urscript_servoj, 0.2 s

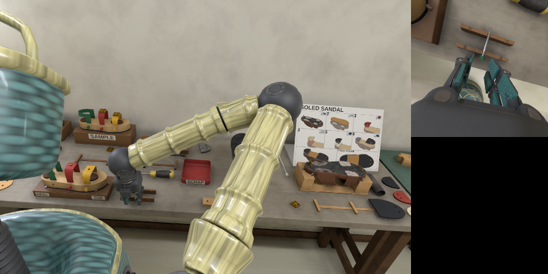R joints 119 32 58 133 -102 -66 -74, 570 -43 58, 32 -2 -95, -7 -100 -1, 34. Torso joints 539. Base. Camera -153 -215 787, 84 -9 -53, -6 -100 7
servoj([2.0853, 0.5511, 1.0119, 2.3298, -1.7750, -1.1454, -1.2982])
rq_move(178)
set_torso([0.539])
set_base([0.000, 0.000, 0.0000])

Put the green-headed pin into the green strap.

servoj([2.0907, 0.5521, 1.0049, 2.3305, -1.7740, -1.1436, -1.2999])
set_torso([0.538])
set_base([0.000, 0.000, -0.0005])
